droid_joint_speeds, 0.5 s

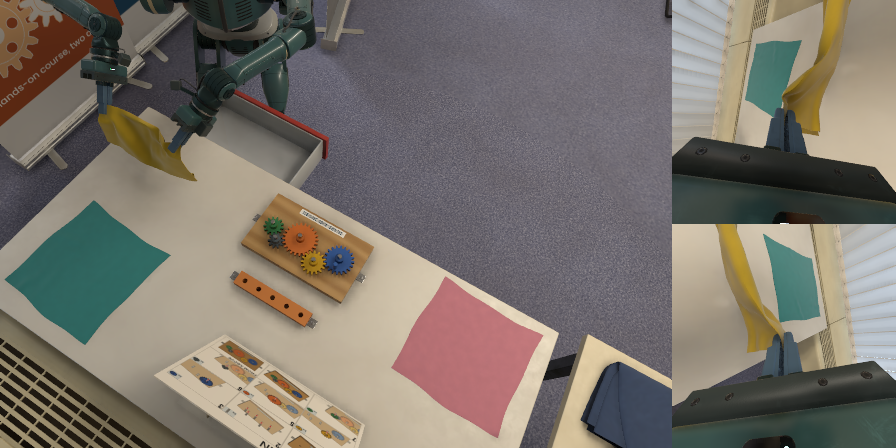R joints 136 60 -123 119 -116 67 0, 536 -294 1005, 77 -14 -63, 54 -38 75, 3. L joints 105 6 -97 52 -64 45 -90, 664 -96 1007, 44 -65 -63, -55 36 -75, 3. Torso joints 256. Base. Camera 1345 231 1955, -42 8 -90, 6 100 6

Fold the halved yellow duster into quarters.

[0.00, 0.00, 0.00, 0.00, 0.00, 0.00, 0.00, 1.00, 0.00, 0.00, 0.00, 0.00, 0.00, 0.00, 0.00, 0.95, 0.000, 0.000, 0.000, 0.000]
